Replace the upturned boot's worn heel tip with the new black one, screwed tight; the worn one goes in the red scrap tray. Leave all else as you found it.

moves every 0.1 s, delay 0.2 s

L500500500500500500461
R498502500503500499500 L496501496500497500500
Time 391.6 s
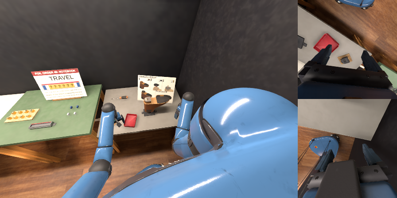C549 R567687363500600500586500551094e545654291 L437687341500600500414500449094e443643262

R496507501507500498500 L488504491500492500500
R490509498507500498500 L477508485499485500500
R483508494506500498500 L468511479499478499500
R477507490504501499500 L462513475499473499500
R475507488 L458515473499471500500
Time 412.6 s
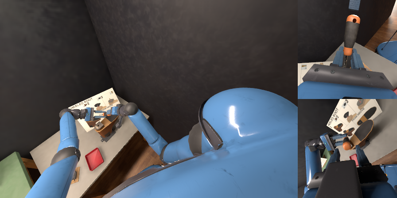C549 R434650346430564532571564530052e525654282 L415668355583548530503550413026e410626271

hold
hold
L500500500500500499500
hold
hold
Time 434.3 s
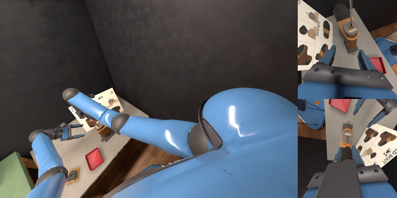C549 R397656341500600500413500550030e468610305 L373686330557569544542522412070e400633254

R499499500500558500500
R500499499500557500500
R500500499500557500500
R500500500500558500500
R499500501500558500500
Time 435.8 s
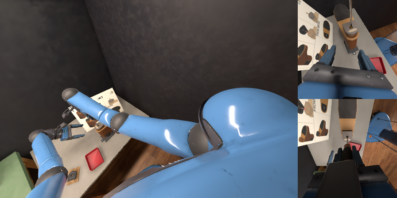C549 R397657342500600500579500438030e467608306 L373686330557569544542522412070e400633254

R500504499500478500500
R500503499500454500500
R500503499500444500500
R500503499500442499500
R500503499500441499500
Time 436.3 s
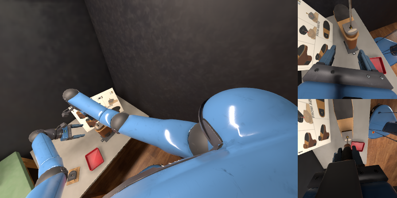C549 R396658342500600500592500461030e467609306 L373686330557569545542522412070e400633254

R500503499499441500500
R500503499499441500500
R501503499500441500500
R501503499500442500500
R501503499500442500500
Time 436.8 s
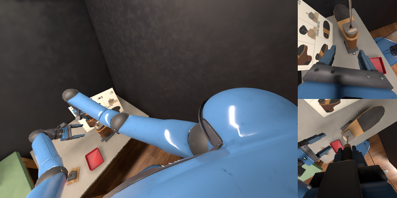C549 R396658341500600500576500565030e467609306 L373686330557569544542522412070e400633254

R501503499500441500500
R501503499499441500500
R500503500499441499500
R500503500499441499500
R501503500500442500500
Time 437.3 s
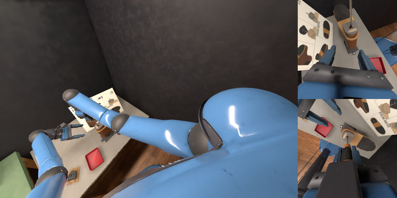C549 R397658341500600500477500597030e467609306 L373686330557569545542522412070e400633254

R501503499500442500500
R501503500499441500500
R501503500499441500500
R500503500499441500500
R500503500500441500500
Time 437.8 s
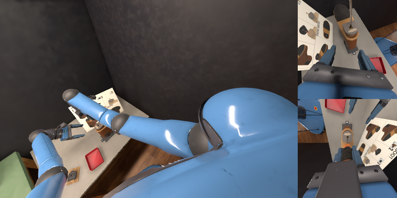C549 R397657342500600500403500524030e468610306 L373686330557569545542522412070e400633254

R500503500500441500500
R500503500499446500500
R500503500499466499500
R500503499499487500500
hold
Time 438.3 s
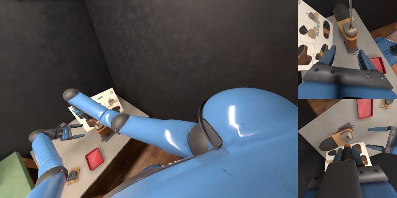C549 R397657342500600500429500430030e467609306 L373686330557569545542522412070e400633254

hold
R500498499
R500495499500504500500
R500494499500524500500
R500497499500545500500
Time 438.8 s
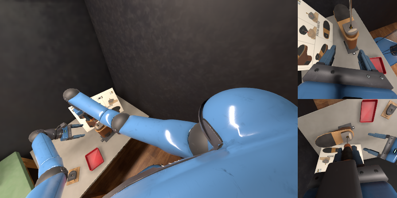C549 R397657342500600500432500426030e468609306 L373686330557569544542522412070e400633254

R501498499500555500500
R501499499500558500500
R501500499500558500500
R500500499500557500500
R499499499500557500500
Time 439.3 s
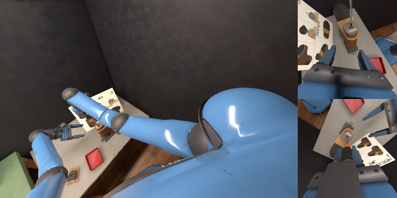C549 R397656341500600500400500508030e468609306 L373686330557569544542522412070e400633254

R499499499500558500500
R500499499500558500500
R500499499500557500500
R500499500500557500500
R500500500500558500500
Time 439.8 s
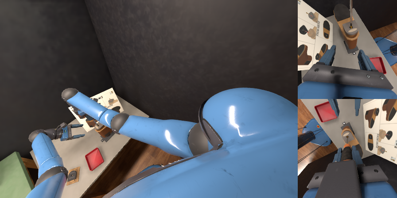C549 R397656341500600500462500592030e467609305 L373686330557569544542522412070e400633254

R500500500500558501500
R499500500500557501500
R500500500500557500500
R500499500500558500500
R500499500500558500500
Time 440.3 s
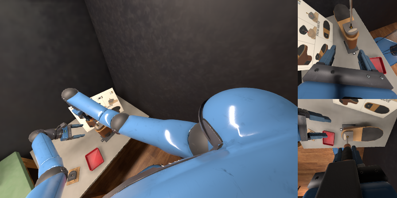C549 R397656341500600500565500576030e467608306 L373686330557569544542522412070e400633254

R500499501500557500500
R500499501500557501500
R500499501500558501500
R501500501500558500500
R501501500500553500500
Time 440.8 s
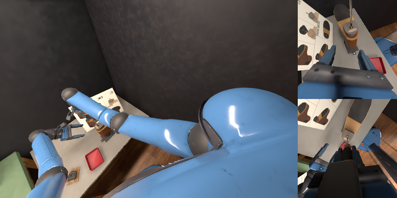C549 R396656341500600500597500477030e467608306 L373686330557569544542522412070e400633254

R500504500500533500500
R500506500500508500500
R500504499500477500500
R500503499500453500500
R500502499500444500500
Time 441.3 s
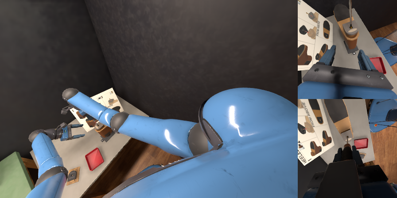C549 R396657342500600500570500429030e467608306 L373686330557569544542522412070e400633254

R500502499500442500500
R500502499500441500500
R500502499500441500500
R500502499500442500500
R500502499500442500500
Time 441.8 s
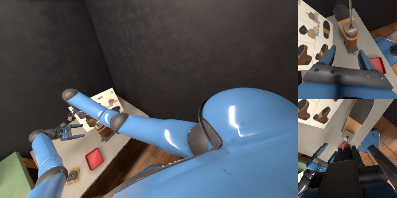C549 R396657341500600500597500526030e467608306 L373686330557569544542522412070e400633254

R501502499500441500500
R501502499500441500500
R501502500499441500500
R500502500499441500500
R501502500500442500500
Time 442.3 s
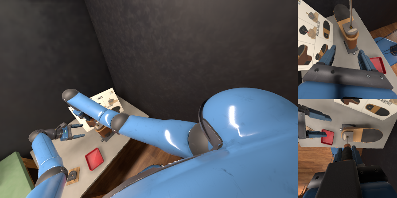C549 R397657341500600500521499598030e467609306 L373686330557569544542522412070e400633254

R501502499500442500500
R500502500500441500500
R500502500499441500500
R500502500499441500500
R500502500499441500500
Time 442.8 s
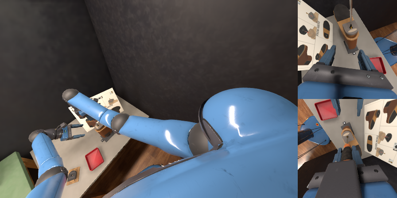C549 R397657341500600501422500563030e467609306 L373686330557569544542522412070e400633254

R500502500499442500500
R500502500499442500500
R500502500499441500500
R500502500499445500500
R500502499500466500500
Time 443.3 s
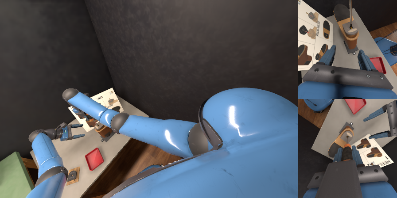C549 R397657342500600500409501459030e467608306 L373686330557569544542522412070e400633254

R501503499500488500500
hold
R501503500499499500500
hold
R500502499
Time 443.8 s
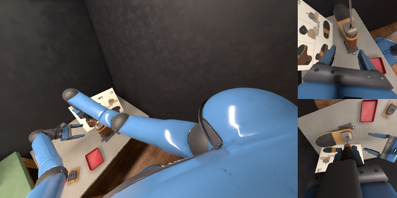C549 R397657342500600501433500426030e467609306 L373686330557569545542522412070e400633254

R500498499
R500495499500503500500
R501494499500522500500
R501497499500543500500
R501499499500552500500
